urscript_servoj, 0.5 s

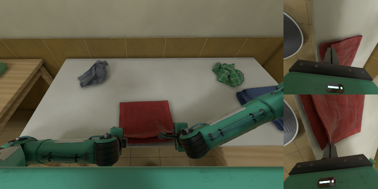R joints 76 42 -124 144 18 -86 23, 364 -162 842, 52 3 -86, 86 5 52, 3. L joints 31 36 -81 142 5 -104 169, 342 99 843, 52 -5 -85, 85 -10 52, 3. Torso joints 653. Base. Head 0 52. Camera 130 0 1438, 62 0 -78, 0 -100 0
servoj([1.3273, 0.7314, -2.1655, 2.5125, 0.3108, -1.5054, 0.3977]) # right
rq_move(248) # right
servoj([0.5416, 0.6226, -1.4201, 2.4870, 0.0900, -1.8192, 2.9485]) # left
rq_move(248) # left
set_torso([0.653])
set_base([0.000, 0.000, 0.0000])
set_head([-0.0013, 0.8989])

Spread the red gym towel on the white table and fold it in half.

servoj([1.2889, 0.7240, -2.1926, 2.5042, 0.2491, -1.5178, 0.4169]) # right
rq_move(247) # right
servoj([0.4560, 0.6258, -1.4057, 2.4743, 0.0001, -1.7909, 2.9091]) # left
rq_move(246) # left
